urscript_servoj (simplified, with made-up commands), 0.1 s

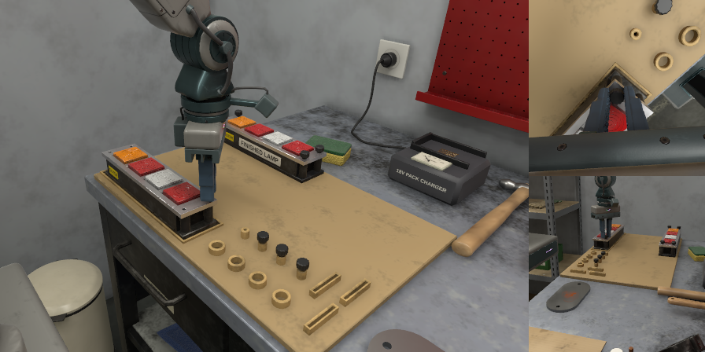R joints -59 22 -43 123 21 43 45, 431 154 79, 0 -1 -100, -66 -75 0, 16. Torso joints 542. Base. Camera 109 -321 415, 60 65 -48, 75 -66 5
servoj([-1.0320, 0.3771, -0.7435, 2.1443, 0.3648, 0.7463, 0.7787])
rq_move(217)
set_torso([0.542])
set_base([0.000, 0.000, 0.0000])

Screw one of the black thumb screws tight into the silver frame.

servoj([-1.1381, 0.4152, -0.8766, 2.1473, 0.4457, 0.7660, 1.2173])
rq_move(240)
set_base([0.000, 0.000, -0.0002])
